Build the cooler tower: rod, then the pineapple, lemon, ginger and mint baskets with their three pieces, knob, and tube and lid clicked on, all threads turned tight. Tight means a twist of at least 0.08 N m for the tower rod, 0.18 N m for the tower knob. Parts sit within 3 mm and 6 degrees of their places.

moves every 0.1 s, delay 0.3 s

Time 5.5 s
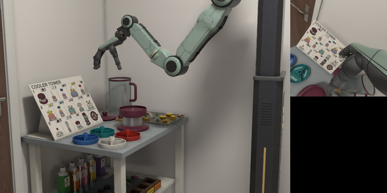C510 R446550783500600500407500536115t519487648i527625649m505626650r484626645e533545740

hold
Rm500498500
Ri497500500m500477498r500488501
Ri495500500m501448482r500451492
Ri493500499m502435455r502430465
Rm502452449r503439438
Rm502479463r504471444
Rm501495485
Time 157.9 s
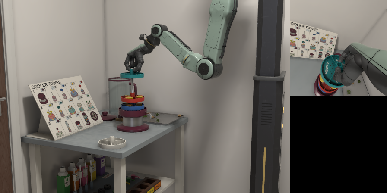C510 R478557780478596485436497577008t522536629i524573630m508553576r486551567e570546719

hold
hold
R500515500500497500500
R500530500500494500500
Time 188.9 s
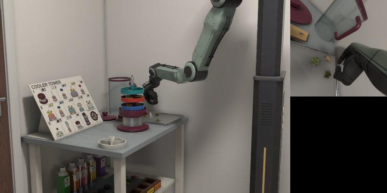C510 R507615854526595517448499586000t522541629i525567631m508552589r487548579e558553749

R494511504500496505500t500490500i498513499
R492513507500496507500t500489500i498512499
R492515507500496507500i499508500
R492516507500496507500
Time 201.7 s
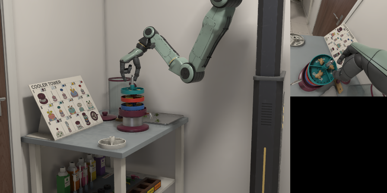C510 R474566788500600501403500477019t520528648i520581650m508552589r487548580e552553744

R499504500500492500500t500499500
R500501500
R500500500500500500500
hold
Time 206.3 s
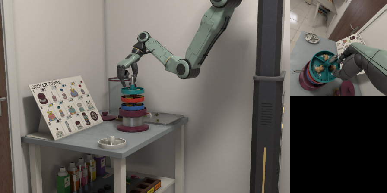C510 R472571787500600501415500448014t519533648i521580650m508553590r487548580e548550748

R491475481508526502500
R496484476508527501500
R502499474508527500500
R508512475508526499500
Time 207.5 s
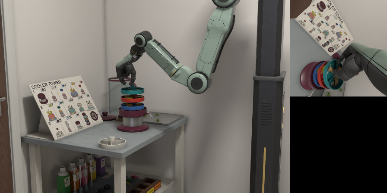C510 R473570769516595528413500549014t519533648i521580650m508553590r487548580e558562717

hold
R503508503503499498500
R505517506506498496500
R504519505505499497500
R501515502
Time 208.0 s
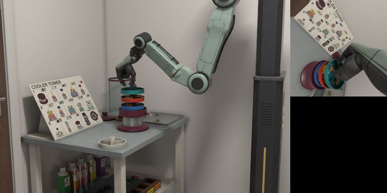C510 R473570769516595528413500550014t519533648i521580650m508553590r487548580e559562716

R500509501
hold
hold
hold
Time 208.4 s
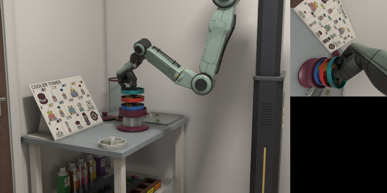C510 R475578772519592534413500549014t519533648i521580650m508553590r487548580e563564715

Rt500502500i500498500
Rt500504500i500496500
hold
Ri500496500
Rt500502500i500496500
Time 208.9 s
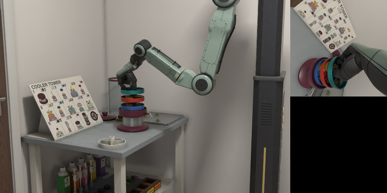C510 R475578772519592534413500549013t519533648i521579650m508553590r487548580e563564715

Rt500502500i501496500
Rt500503500i501496500
Rt500500501i500501500
Ri500499499m500500499r500500499
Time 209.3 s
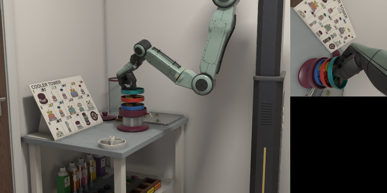C510 R475578772519592534413500549007t520537648i521574650m508553590r487548580e563564715

Rm500500498r500500498
Rt500502499i500497500m500500497
Rr500500498
hold
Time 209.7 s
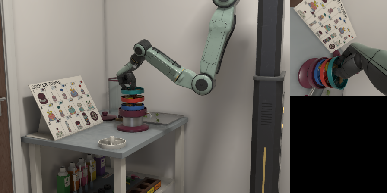C510 R475578772519592534413500549007t519537649i521573650m508553589r487548579e563564715

Rm500500499
R500501499i500498499
R500500498
R499500498
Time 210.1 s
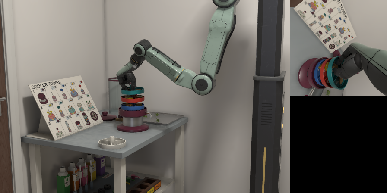C510 R475578772519592534413500549005t519538648i521572650m508553587r487548577e563564715

R499500498
R499500498
hold
hold
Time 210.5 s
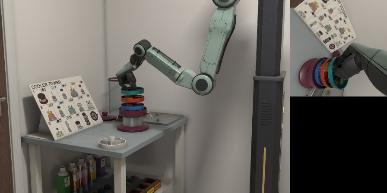C510 R474578771519592534413500549005t519538648i521571650m508553586r487548577e563564714

hold
Rt500501500
Rt499500500i500501500
Rt500499500
hold
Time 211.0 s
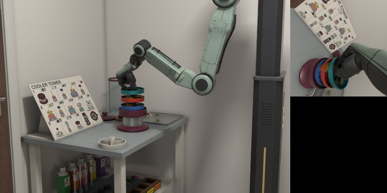C510 R474578771519592534413500549005t519538648i521571650m508553586r487548577e563564714

Rt501498500i500501500
Ri500502500
Rt500498500i499503500
hold
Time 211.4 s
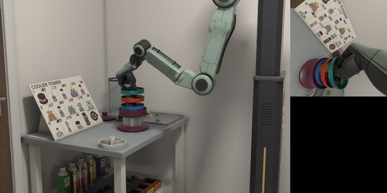C510 R474578771519592534413500549006t519537648i521572650m508553586r487548577e563564714

Ri499503500m500500502r500500501
Ri500503500r500500502
R500495500m500500502
R500487500m500500502r500500502
R497479502
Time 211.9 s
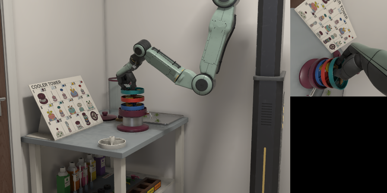C510 R474578771519592534413500549010t519535648i521575650m508553586r487548577e563564714

R494475505498501501500
R487475511495503502500
R478477518493505504500
R476481519494505504500
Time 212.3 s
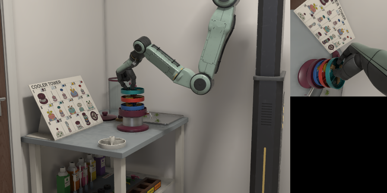C510 R474573771519592534413500549011t519535648i521577650m508553589r487548579e560563715

R480486516496504503500
R486491509
R494496504i499501500
R499499501500500501500
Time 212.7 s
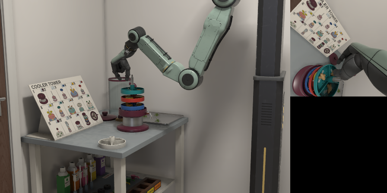C510 R465563777516595525416500554011t519534648i521577650m508553589r487548580e547558723

hold
R500500500
hold
hold
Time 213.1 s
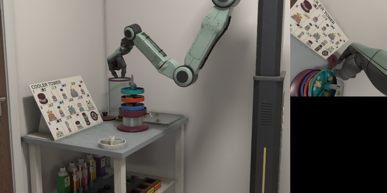C510 R461561780515596523417500555012t519534648i521578650m508553589r487548580e543555725

hold
hold
hold
R500499500
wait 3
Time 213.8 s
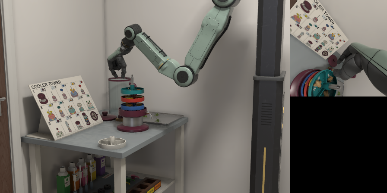C510 R461561780515596523417500555012t519534648i520578650m508553590r487548580e543556725

Rt500499501i500502501
Rt500489503i499514503
Rt500472503i499527503
Rt500461500i499539499
Rt500464496i500532496
Ri500520496
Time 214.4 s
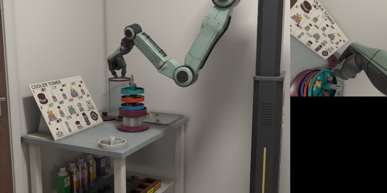C510 R461561780515596523417500555016t519532650i520582651m508553590r487548580e543555725

hold
hold
hold
hold
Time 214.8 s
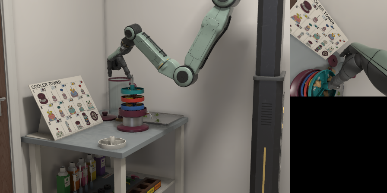C510 R461561780515596523417500555078t519490648i519622649m508553590r487548580e543555725

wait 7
R501508489499501500500t500508501i500496501
R501516477498502501500t500512501i500493501
R501522467497503502500t500514501i500491501
R501525461496503503500t500512500i500492499
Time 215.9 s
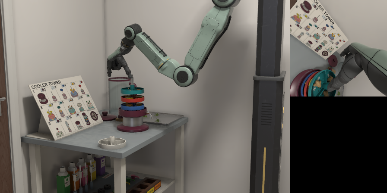C510 R461561780515596523417500555082t519487647i519624649m508553590r487548580e543555725

R501527459495503504500t500511500i500497498
R501528459495504504500t500509499
R501529460495505504500t501510493i500498499
R501529460494505504500t502512485i500494500
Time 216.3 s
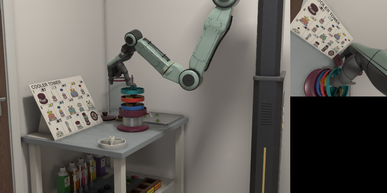C510 R462570766513598518419500559060t519502649i519611652m508553590r487548580e550559718

R500529459494504505500t502510482i500490496
R499529460494504505500i500489490
R499529461494505505500t501505494i501490485
R499530461495505505500t501506498i502491485
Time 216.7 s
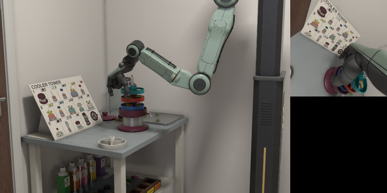C510 R463583747508599509424500564044t520517642i520607650m508553590r487548580e560563711

R499530460495504505500i502491490
R499530460495504504500i500499500
R499530461495504504500t500508498i500495502m500500497r500500498
R498530463496503504500t499496500i500498499m500499500r500500501
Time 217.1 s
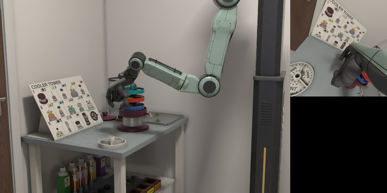C510 R462596729501600501429500570028t522525629i521592635m508553590r487548580e568565707

R499527470497502503500t500499500i501499496m500500501r500500501
R500521478498501502500t500498501r500500501
R500512488i500499499
R499504496t500505499i501491498m500500498r500500498
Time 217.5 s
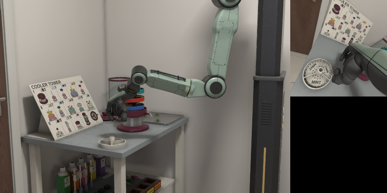C510 R461610711494600495433500574019t522531628i522586633m508553588r487548579e573566705

Rt500501500i500499500m499500500r500500499
R500500501t500502500i500499500m500499500
Rt500498500i499503501m500500501r500500501
Rt500498500
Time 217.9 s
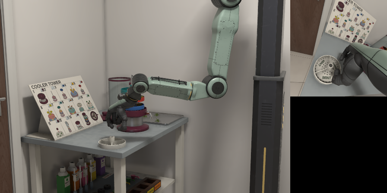C510 R461616704493600493434500575020t522529629i523584630m508553590r487548580e573566704

R499501499
R494512495
R489523491
R490526492
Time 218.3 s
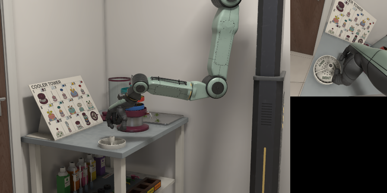C510 R461616705493599493433500575019t522529628i523584630m508552590r487548579e573566704

R495523496
R499514499
hold
hold
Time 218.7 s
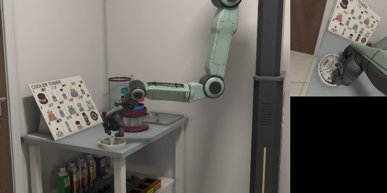C510 R458624702493600493433500575020t522529628i523584630m508553590r487548580e569565703

hold
hold
hold
R500500500
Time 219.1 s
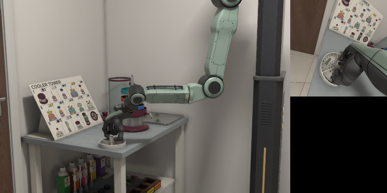C510 R457628701493600493433500575020t522529628i523584630m508553590r487548580e569565703

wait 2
Rt500503500i500497500
Rt500505500i500495500
hold
Ri500495500
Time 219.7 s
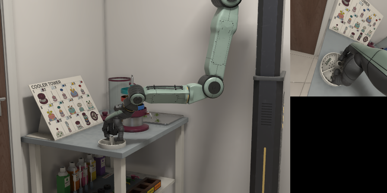C510 R457628701493599493433500575020t522529628i523584630m508553590r487548580e569565703

Ri501495500
Rt500501500i501495500
Rt500502500i501495500
Rt500503500i500495500
